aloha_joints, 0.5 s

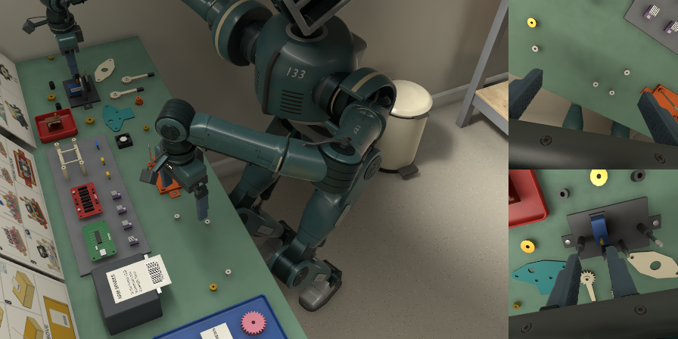R joints -30 112 29 84 -71 90 21, 430 -506 935, 1 0 -100, -29 -96 0, 30. L joints 109 28 -89 79 -75 103 -127, 508 134 991, 0 0 -100, 0 -100 0, 110. Torso joints 258. Base. Camera 899 772 1839, -47 -51 -72, -75 66 2
[1.908, 0.485, -1.556, 1.381, -1.306, 1.793, -2.213, 1.00, -0.515, 1.960, 0.514, 1.461, -1.235, 1.567, 0.374, 0.27, 0.258, 0.000, 0.000, 0.000]

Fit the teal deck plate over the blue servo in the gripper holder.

[1.907, 0.485, -1.556, 1.382, -1.306, 1.792, -2.212, 1.00, -0.409, 1.899, 0.490, 1.910, -1.268, 1.525, 0.775, 0.51, 0.259, 0.000, 0.000, 0.000]
